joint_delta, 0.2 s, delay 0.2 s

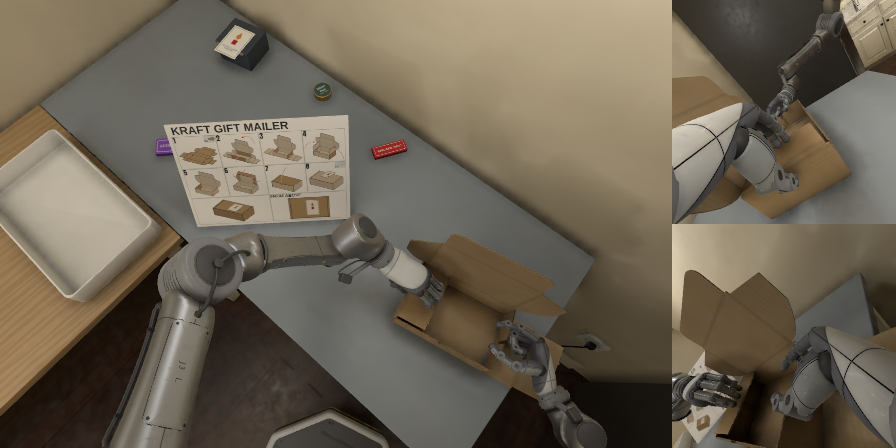R joints 11 34 -19 89 111 -31 13, 619 -172 74, 7 99 -11, 99 -8 -12, 23, tips 14 24 132, 19 79 136, 7 48 67, -11 47 60. L joints 69 38 -110 68 5 41 57, 627 34 79, -3 -36 -93, 8 93 -36, 50, tips 13 -18 134, 25 -84 135, 6 -84 135, -11 -84 131. Torso joints 836. Base. Camera 394 119 1026, 32 16 -93, 42 -91 -2

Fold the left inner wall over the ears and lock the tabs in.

R499495503489505493494507t498496500i498504500m500500500r500500500 L532491465511482466537498t500498500i500501500m500502500r500502500 B500500500
